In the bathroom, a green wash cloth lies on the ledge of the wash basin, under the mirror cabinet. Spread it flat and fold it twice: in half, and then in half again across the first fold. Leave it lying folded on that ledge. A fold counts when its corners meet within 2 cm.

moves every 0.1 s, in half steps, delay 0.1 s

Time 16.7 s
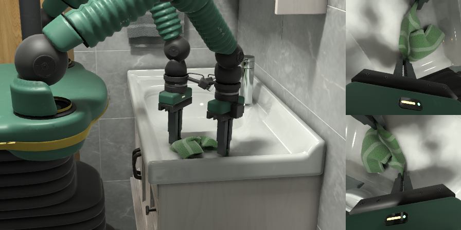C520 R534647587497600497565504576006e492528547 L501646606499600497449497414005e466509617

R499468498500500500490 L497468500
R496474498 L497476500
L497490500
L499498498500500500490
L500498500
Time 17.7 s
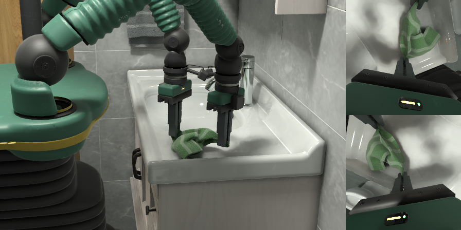C520 R532638587497600497565504576005e489522545 L500638606499600497448497415004e459504619

R461428486502524499500 L483430517502530499500
R457430481502530499500 L487432522502536499500
R455440481500532500500 L489440520501540502500
R453448483500532500500 L491448521501540502500
R452450484500532500500 L493452519502540499500
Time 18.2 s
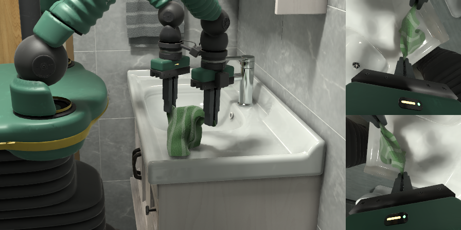C520 R522622583499600499582502557005e477507540 L497622611499600498424498436004e446496623

R449452486500534500500 L489452518502538499500
R444452488500534500500 L488452516502538499500
R440454489500532500500 L488454513502540499500
R437454491500532500500 L486456512500540500500
R429452495500532500500 L478454511500540500500
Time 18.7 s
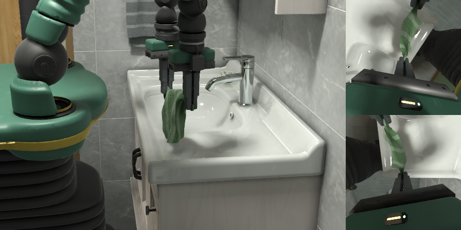C520 R507610580500600499595500530005e461496536 L494610616500600499406500467004e435491623

R421452497500530500500 L469452511502536499500
R422456499500522500500 L457456508502526499500
R432464501501512502500 L451464505500516500500
R459480501501506502500 L467480502501508502500
hold
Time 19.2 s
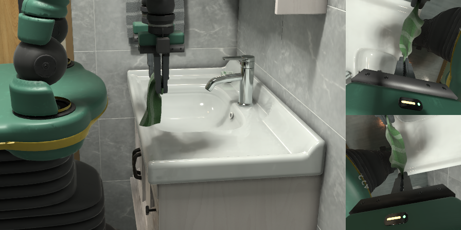C520 R490601580501600500599499514005e445490532 L484601618501600500401501486004e420489618

hold
hold
hold
L496496498
R494496500 L496496498
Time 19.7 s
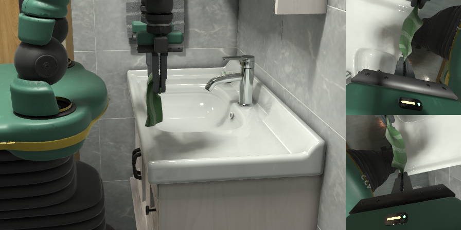C520 R490601580500600500599500513005e445490532 L485601618500600501401500487004e420489618

R496496498 L496496498
hold
hold
hold
hold
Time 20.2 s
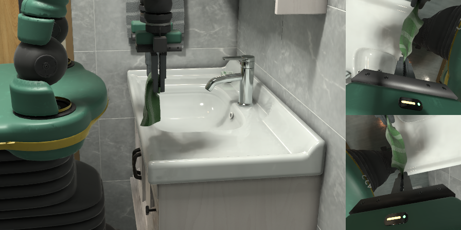C520 R490601580500600500599500514005e444490532 L484601618500600501401500487004e420489618

hold
hold
R500502500 L502500499
R517520501 L517520501
R538542504 L538544504
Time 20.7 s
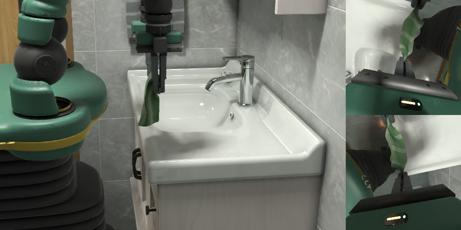C520 R491603580500600500599500514005e447491533 L486602618500600501401500486004e423489619

R555560505 L555562508
R562570507 L562568510
R562572507 L562570510
R561570506 L560570509
R561568506500502494500 L560570509500502494500
